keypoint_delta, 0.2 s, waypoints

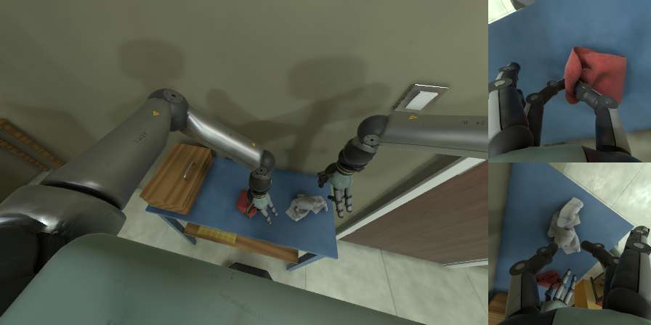R 321 572 309, 0 100 0, 36 0 -93, 36, tips 0 -28 145, 23 95 135, 0 26 146, -23 102 130. L 53 689 288, 0 100 0, -81 0 59, 1, tips 0 10 144, 23 -81 144, 0 -8 146, -23 -87 141. Base. Camera 728, 0 79 62, 100 0 0

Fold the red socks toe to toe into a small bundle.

R499500499499500505502500497t500500500i500504496m500500500r500501499 L500500500456500530544499469t500529500i500479486m500475501r500484488 B500500500
